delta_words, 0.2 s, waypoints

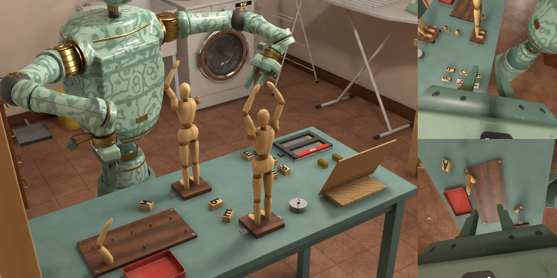R -309 804 1259, 0 100 0, -50 0 87, 42. L 125 772 1812, -57 71 -40, -55 4 84, 41. Base. Camera 1049, -2 48 88, 100 4 0

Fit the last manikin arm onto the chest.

R left 18 down 31 near 39 tipaway 0 close 1 L right 0 B500500500
